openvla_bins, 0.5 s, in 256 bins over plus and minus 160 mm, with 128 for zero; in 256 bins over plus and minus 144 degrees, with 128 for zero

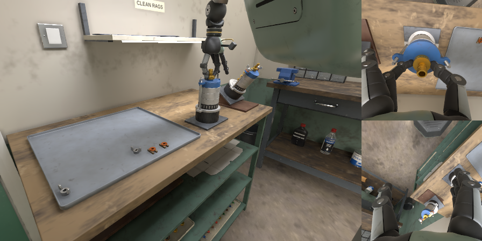R 394 -257 551, -2 92 40, -100 -1 -2, 126, tips 0 -75 145, 23 74 147, 0 74 147, -23 74 147. L 125 -192 760, -2 92 40, -70 27 -66, 31, tips 0 26 145, 23 -95 136, 0 -24 147, -23 -95 135. Base. Camera 343, 2 -92 -40

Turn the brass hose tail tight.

128 128 128 128 128 128 255 128 128 128 128 128 128 128 128 128 128 128 128 128 129 127 127 178 150 34 128 128 128 128 131 130 128 128 128 128 134 132 128 128 128
